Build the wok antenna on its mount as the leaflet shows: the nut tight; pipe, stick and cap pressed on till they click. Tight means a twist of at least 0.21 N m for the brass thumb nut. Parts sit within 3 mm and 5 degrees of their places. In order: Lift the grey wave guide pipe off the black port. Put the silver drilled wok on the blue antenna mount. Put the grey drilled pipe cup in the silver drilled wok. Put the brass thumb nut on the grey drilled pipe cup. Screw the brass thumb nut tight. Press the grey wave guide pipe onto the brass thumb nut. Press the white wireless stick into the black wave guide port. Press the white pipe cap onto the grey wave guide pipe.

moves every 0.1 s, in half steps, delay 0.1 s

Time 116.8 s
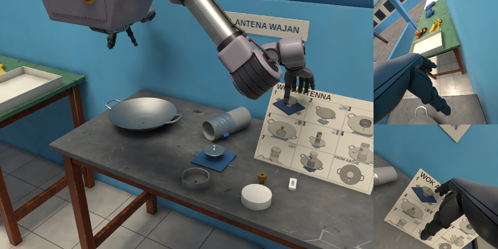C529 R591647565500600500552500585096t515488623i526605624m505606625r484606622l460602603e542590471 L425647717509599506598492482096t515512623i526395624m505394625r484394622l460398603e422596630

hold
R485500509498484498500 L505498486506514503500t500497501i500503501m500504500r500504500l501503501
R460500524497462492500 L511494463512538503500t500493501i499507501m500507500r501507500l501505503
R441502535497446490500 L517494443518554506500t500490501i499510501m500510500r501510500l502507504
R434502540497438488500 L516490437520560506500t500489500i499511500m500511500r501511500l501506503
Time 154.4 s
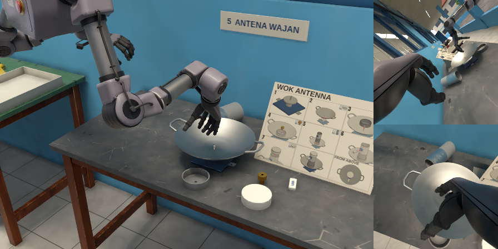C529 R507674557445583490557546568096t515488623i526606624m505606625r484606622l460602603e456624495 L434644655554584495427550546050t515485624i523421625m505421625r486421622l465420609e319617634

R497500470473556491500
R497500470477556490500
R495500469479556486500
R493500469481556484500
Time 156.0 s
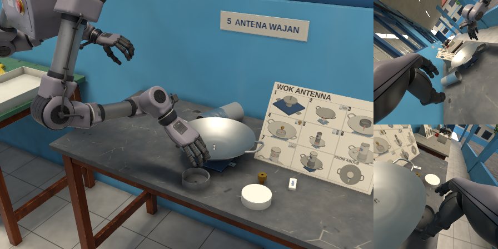C529 R504688533516596522577502436096t515488623i526606624m505606625r484606622l460602603e409623496 L434644655554584495427550546050t515485624i523421625m505421625r486421622l465420609e319617634

R499564494503506492500
R500534498
R500514500
hold
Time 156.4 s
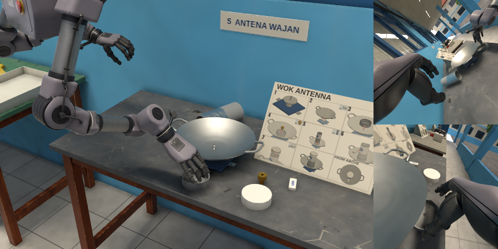C529 R504696532520595523575500434096t515488623i526606624m505606625r484606622l460602603e410623497 L434644655554584495427550546050t515485624i523421625m505421625r486421622l465420609e319617634

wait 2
R500500500
R502506500
R507534507
R513560515
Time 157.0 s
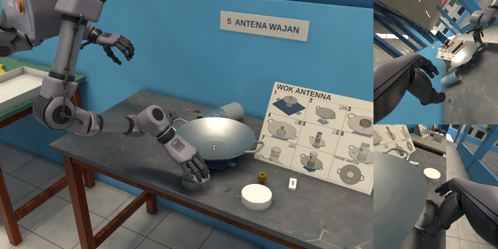C529 R505699532520595523575500434096t515488623i526606624m505606625r484606622l460602603e411624498 L434644654554584495427550546050t515485624i523421625m505421625r486421622l465420609e319617634

R513562515
R509542511
R504526504
R502516504
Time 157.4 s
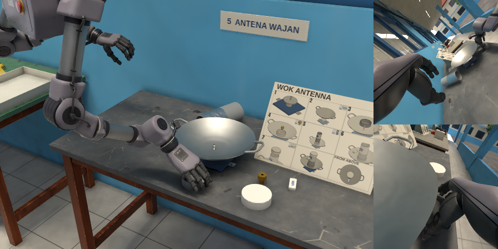C529 R507709535520595523575500434096t515488623i526606624m505606625r484606622l460602603e415627503 L434644655554584495427550546050t515485624i523421625m505421625r486421622l465420609e319617634

hold
hold
hold
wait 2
R498492498
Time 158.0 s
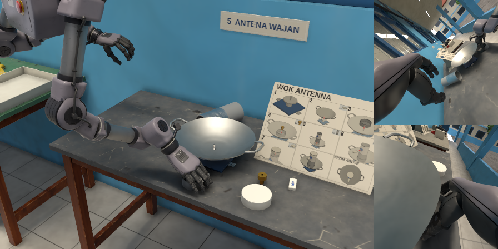C529 R507710535520595523575500434096t515488623i526606624m505606625r484606622l460602603e416627503 L434644655554584495427550546050t515485624i523421625m505421625r486421622l465420609e319617634

R496482496
R493466491
R491454487
R489450487
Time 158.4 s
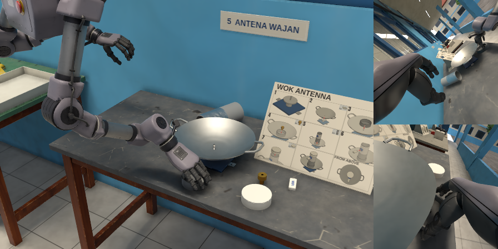C529 R506703533520595523575500434096t515488623i526606624m505606625r484606622l460602603e413626500 L434644655554584495427550546050t515485624i523421625m505421625r486421622l465420609e319617634

R491454489
R495470493
R498486496
hold
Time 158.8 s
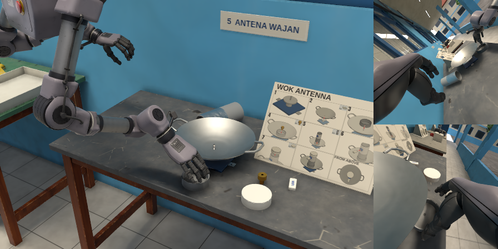C529 R504697532520595523575500434096t515488623i526606624m505606625r484606622l460602603e410623497 L434644655554584495427550546050t515485624i523421625m505421625r486421622l465420609e319617634

hold
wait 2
R507532509
R513560515
R512562517502502500500
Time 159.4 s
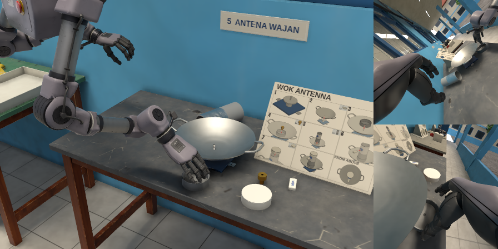C529 R505701533520595523575500434096t515488623i526606624m505606625r484606622l460602603e413625500 L434644654554584495427550546050t515485624i523421625m505421625r486421622l465420609e319617634

R509542511
R504526504
R502516504
hold
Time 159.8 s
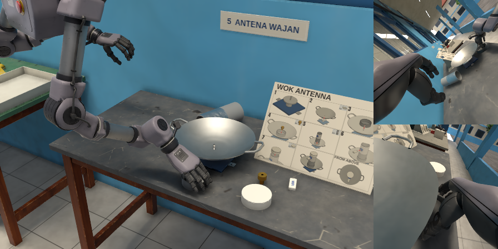C529 R507709535520595524575500434096t515488623i526606624m505606625r484606622l460602603e416627503 L434644655554584495427550546050t515485624i523421625m505421625r486421622l465420609e319617634

hold
R500500498
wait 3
Rt500508502i500497501m500497500r500497500l501498501
R500500500498498500500t500510501i500495501m500495500r500495500l501497502
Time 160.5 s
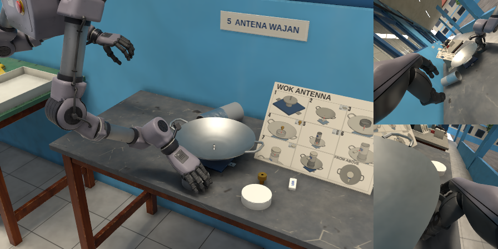C529 R507710535520595524575501434096t515488623i526606624m505606625r484606622l460602603e416627503 L434644655554584495427550546050t515485624i523421625m505421625r486421622l465420609e319617634

R500500500500500500500t500509501
Rt500501500i500499500m500495500r500496500
Rt500506501i500496501m500499500r500495500l501497501
Rt500517503i499491503m500497501l501496502
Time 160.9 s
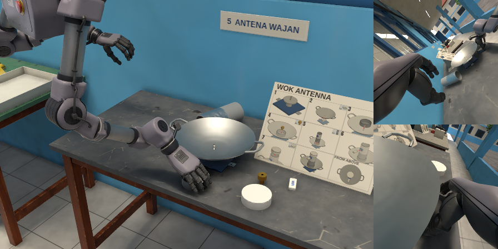C529 R507710535520595524575501434095t515493624i526603625m505602625r484600622l461599605e416627503 L434644655554584495427550546050t515485624i523421625m505421625r486421622l465420609e319617634

Rt501529502i499486503m500495501
Rt501530501i499483503m500492500
Rt502527501i499481503m500490500
hold
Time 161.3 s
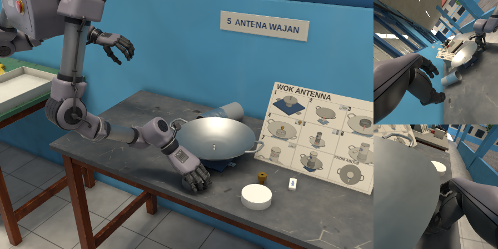C529 R507709535521595524575500434091t514497625i526604625m505603625r485597622l462595607e416627503 L434644655554584495427550546050t515485624i523421625m505421625r486421622l465420609e319617634

Rt503526501
R497496494
R493490485
R485482470
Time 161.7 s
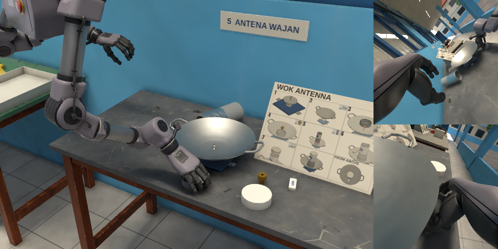C529 R506709534520595524575501434091t515497625i526603625m505603625r485597622l462595607e415627502 L434644655554584495427550546050t515485624i523421625m505421625r486421622l465420609e319617634

R480474458
R471460443
R466442435
R469422441498500500500
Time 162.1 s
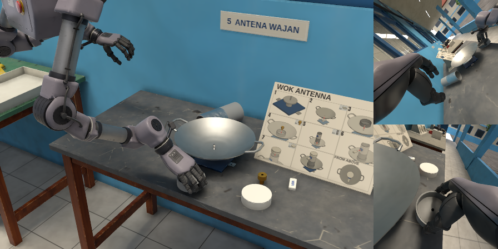C529 R501701523520595524575501434091t515497625i526603625m505603625r485597622l462595607e409620490 L434644655554584495427550546050t515485624i523421625m505421625r486421622l465420609e319617635

R480408460
R495398486500498500500
R505400509500496500500
R522422542500490500500
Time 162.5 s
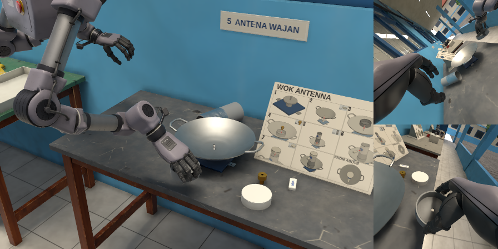C529 R498681519520595523576500434091t515497625i526603625m505603625r485597622l462595607e406611478 L434644654554584495427550546050t515485624i523421625m505421625r486421622l465420609e319617635

R538452572500486500500
R548478591500482498500
R551490595500480498500
R551496597500480500500
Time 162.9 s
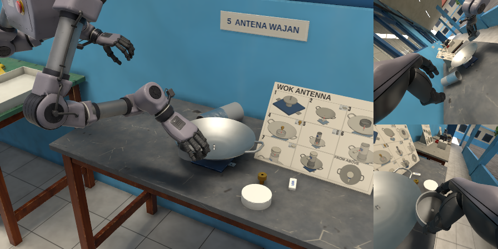C529 R507675535518595526583500444091t515497625i526603625m505603625r485597622l462595607e410621491 L434644655554584495427550546050t515485624i523421625m505421625r486421622l465420609e319617634

R551500597500482500500
R549504595500482500500
R549512595500482500500
R548522591500482500500
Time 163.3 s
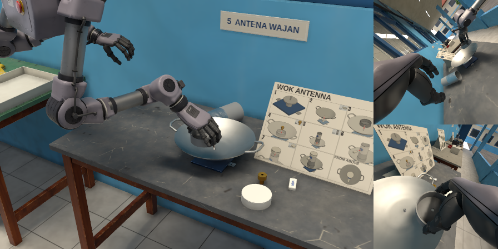C529 R517676555514595527589500455091t515497625i526603625m505603625r485597622l462595607e418630511 L434644655554584495426550546050t515485624i523421625m505421625r486421622l465420609e319617634

R544532584502482500500
R536534570502486500500t504526501
R526526547500490498500
R512514523
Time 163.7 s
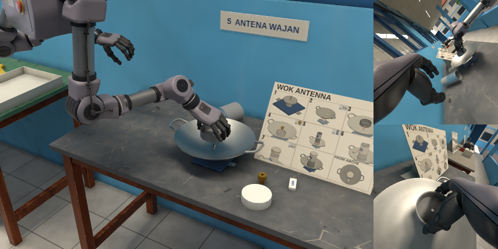C529 R525682569511595529593500464091t516497625i526603625m505603625r485597622l462595607e425633522 L434644655554584495427550546050t515485624i523421625m505421625r486421622l465420609e319617634

R503506510500498500500
hold
R500500500t501526501
hold
hold
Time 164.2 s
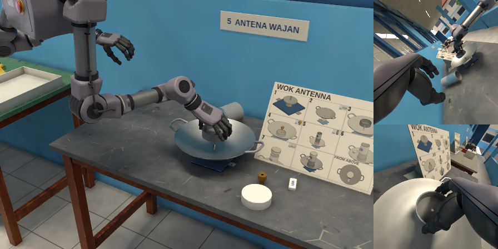C529 R525683570511595529594500465091t516497625i526603625m505603625r485597622l462595607e426633524 L434644655554584495427550546050t515485624i523421625m505421625r486421622l465420609e319617634

hold
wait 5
R500520500
R498540500502500502500
R496540500
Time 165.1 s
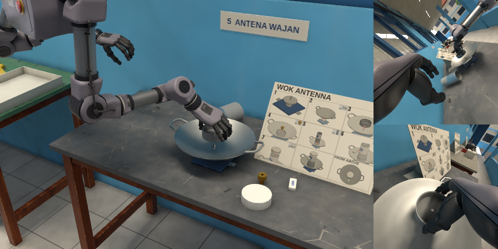C529 R525685570511595529594500465091t516497625i526603625m505603625r485597622l462595607e427633523 L434644655554584495427550546050t515485624i523421625m505421625r486421622l465420609e319617634

R498528500t500526501m500490501
R500516500
R500510500
hold
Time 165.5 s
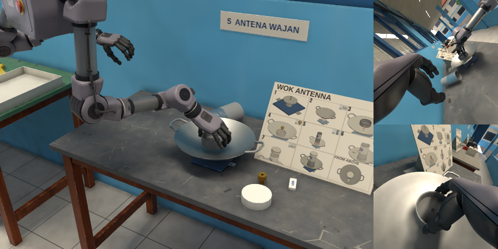C529 R525691570510595530594501465091t514497625i526603625m505603625r485597622l462595607e427633523 L434644655554584495427550546050t515485624i523421625m505421625r486421622l465420609e319617634

hold
hold
Rt503526501
hold
R500502500
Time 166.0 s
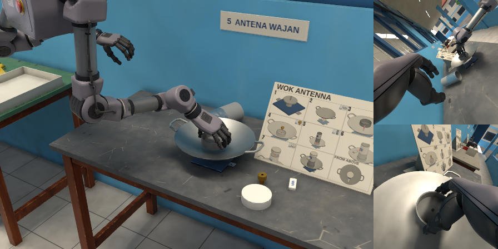C529 R525691570510595530594501465091t514497625i526603625m505603625r485597622l462595607e427633523 L434644655554584495427550546050t515485624i523421625m505421625r486421622l465420609e319617634

R502504500
R502508500
R500510500
R500512500
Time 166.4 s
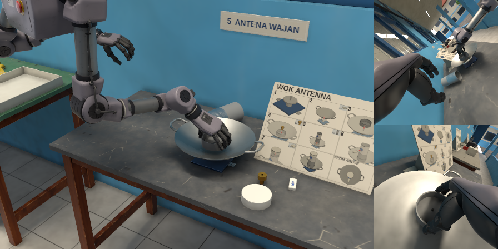C529 R525692570510595530594501465091t515497625i526603625m505603625r485597622l462595607e427633524 L434644655554584495427550546050t515485624i523421625m505421625r486421622l465420609e319617634

R500512500
R500510500
R500510500
R500512500
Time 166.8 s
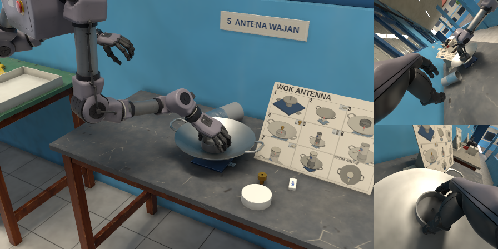C529 R525695570510595530594501465091t515497625i526603625m505603625r485597622l462595607e428633524 L434644655554584495427550546050t515485624i523421625m505421625r486421622l465420609e319617634

R500512500
R500512500t503525501m499490501
R500512500
R500510500
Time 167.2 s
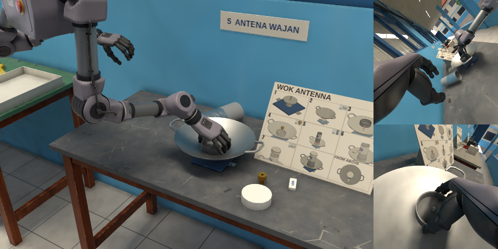C529 R525697571510595530594501465091t515497625i526603625m505603625r485597622l462595607e428633524 L434644655554584495427550546050t515485624i523421625m505421625r486421622l465420609e319617634

R500510500
R500510498
R500498500
hold
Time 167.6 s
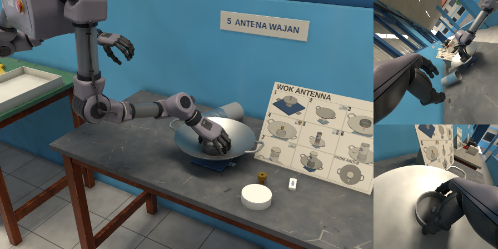C529 R525698571511595529594500465091t515496624i526602625m505602625r485597622l462595607e429633524 L434644655554584495427550546050t515485624i523421625m505421625r486421622l465420609e319617634

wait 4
R500500498t501513502i499492502m500496501
Rt500499500i500499500m500499500
Ri500501500m500501500r500501500
Rl500501500
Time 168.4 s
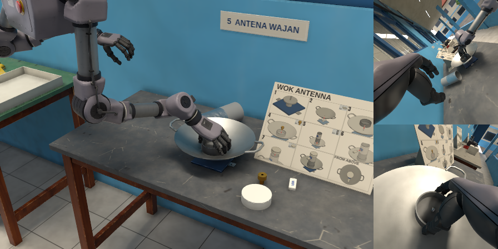C529 R525697570510595530594501465095t515493624i526604625m505603625r485597622l462595607e429633524 L434644655554584495427550546050t515485624i523421625m505421625r486421622l465420609e319617634

Rt500501500i500501500m500502500r500502500l500502499
Rt500500501i500501500r500502500
R500492500t500496499i500503499m500502500r499506500l499505498
R500482500t500493499m500502500r499507500l498507496
R500464500i500501500
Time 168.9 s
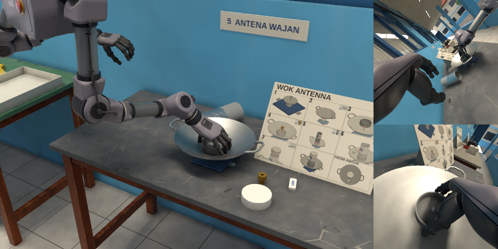C529 R525696570510595530594501465096t515490623i526606624m505605626r484603622l461598605e428633524 L434644655554584495427550546050t515485624i523421625m505421625r486421622l465420609e319617634

R502454498t500497500
R502464498i500499501
hold
hold
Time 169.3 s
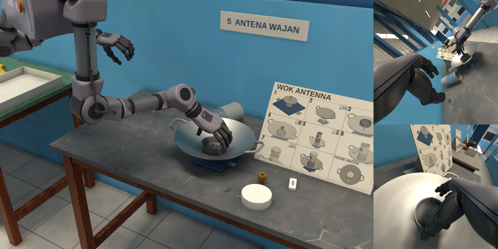C529 R525689570510595530594501465096t515487623i526605625m505606626r484606622l460602603e427633523 L434644655554584495427550546050t515485624i523421625m505421625r486421622l465420609e319617634

hold
R517466488496492500500t500502501i500498501m500499500r500499500l500499501
R535436471492484499500t500505502i499495501m500495500r500495500l501497502
R555426453488476499500t500508502i499492501m500492500r501492500l501494503
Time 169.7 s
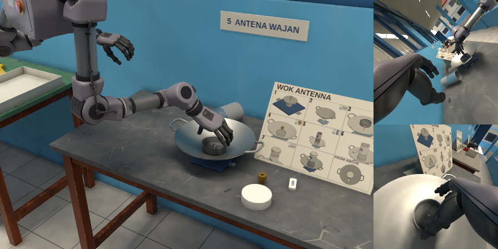C529 R528683567509596528595500470096t515489623i526602626m505605626r484604622l460601604e430633519 L434644655554584495427550546050t515485624i523421625m505421625r486421622l465420609e319617634

R561444445486474501500t500510501i499490500m500490500r501490500l502492504
R568462440484472501500t500512500i499490499m500489499r501490500
R572478438484470501500i499491499m500489500r501489500l501495502
R572490434484468501500i499491500m500489500r501489500l501494502
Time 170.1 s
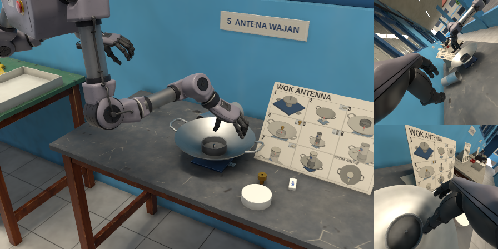C529 R541675555504598519599498490072t515503626i524589625m505591625r485591622l462593608e446630504 L434644655554584495427550546050t515485624i523421625m505421625r486421622l465420609e319617635

R572496434484468501500t500502498i499491500m500489500r501489500l502492502
R572500434482470500500t500505500m500489500r501490500l502491501
R572506436482470498500t500509500i500495500m500495500r500495500l502490501
R563524444486472499500t500511500i500495500m500495500r500496499l501495500
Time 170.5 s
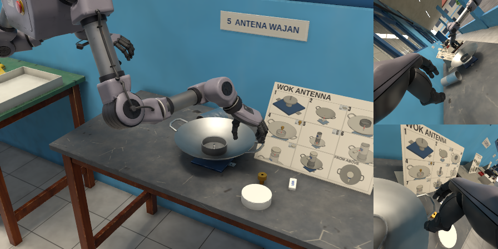C529 R556675542501600507599499512056t515508624i523580625m505579625r486579622l465582609e461622492 L434644655554584495427550546050t515485624i523421625m505421625r486421622l465420609e319617634

R555548449488476499500t500502500i500498500m500499500l501495500
R537574465492484499500t500509499i499493499m500495499r500498500
R518588484494492499500t500501500i500499500m500499500l500499500
R505584494t500501500l500499500
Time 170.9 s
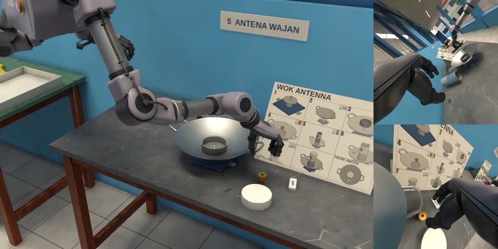C529 R565688533500600501597500525043t515516624i523574625m505575625r487577622l466578609e468621497 L434644655554584495427550546050t515485624i523421625m505421625r486421622l465420609e319617634

R500558500t500501500
R502534500
R500516500
hold
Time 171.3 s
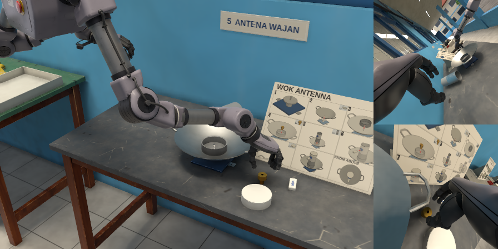C529 R565696533500600500597500525044t515517624i523576625m505576625r487577622l466577609e468623502 L434644655554584495427550546050t515485624i523421625m505421625r486421622l465420609e319617634

hold
hold
hold
R500524500500498500500
R498548500
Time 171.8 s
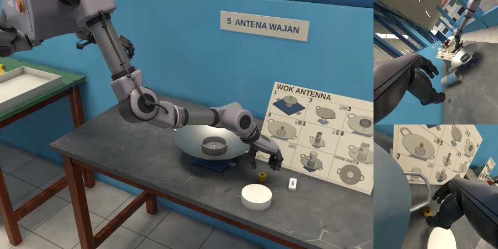C529 R565697533500600500597500525044t515517624i523576625m505576625r487577622l466577609e468624503 L434644655554584495427550546050t515485624i523421625m505421625r486421622l465420609e319617634

R498552500
R500538502
R500524498
R500516500
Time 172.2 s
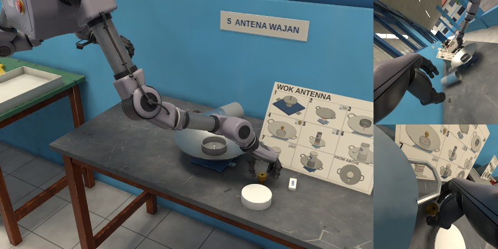C529 R565706533500600500597500526044t515517624i523576625m505576625r487577622l466577609e470625509 L434644655554584495427550546050t515485624i523421625m505421625r486421622l465420609e319617634

R498510500
hold
hold
hold
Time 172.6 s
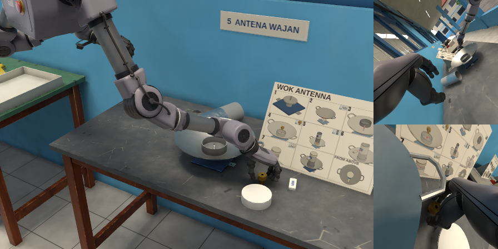C529 R565708533500600500597500526044t515517624i523576625m505576625r487577622l466577609e470625509 L434644655554584495427550546050t515485624i523421625m505421625r486421622l465420609e319617634

Rt500503500i500496500m500497500r500496500l501497500
Rt500505500i500495500m500495500r500495500l501496500
Ri500495500r500495500l501496500
R502500500500502500500t500504500i500495500m500495500r500494500l501495500
Rt499503500i500495500m500495500r500494500l501495500
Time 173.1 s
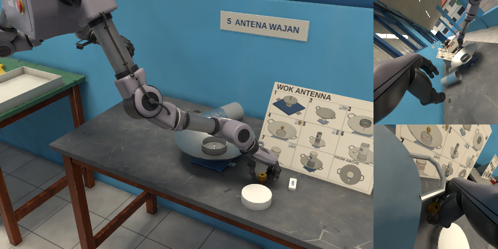C529 R565708533500600500597500525034t516522624i523570625m505571625r487571622l467572609e470625509 L434644655554584495427550546050t515485624i523421625m505421625r486421622l465420609e319617634

R500500500500500500500t499503500i500495500m500495500r501494500l501495500
Rt500503500i500495500m500495500r501494500l501495500
Rt500504500i500495500m500495500r501494500l501495500
Rt500504500i499495500m500495500r501494500l501495500
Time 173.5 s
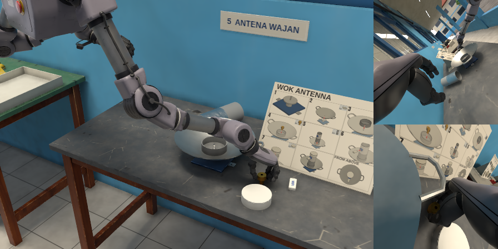C529 R565708533500600500597500525025t515525624i522565626m505565625r488563622l468566609e470625509 L434644655554584495427550546050t515485624i523421625m505421625r486421622l465420609e319617634

Rt501500500i500499500m500499500l501494500
Rt501506499i500497499m500499499
Rt501513497i500494498m500498499
Rt501517495i499491497m500496498
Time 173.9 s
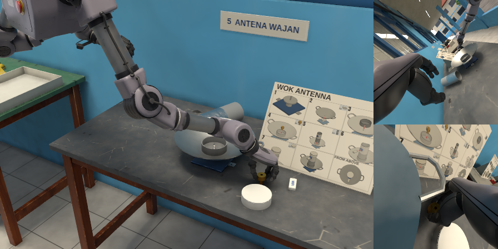C529 R565708533500600500597500525023t515526624i522564626m505565625r488559622l469560609e470625509 L434644655554584495427550546050t515485624i523421625m505421625r486421622l465420609e319617634

hold
Rt501516496i499489497m500493498r500498500l500498500
hold
hold
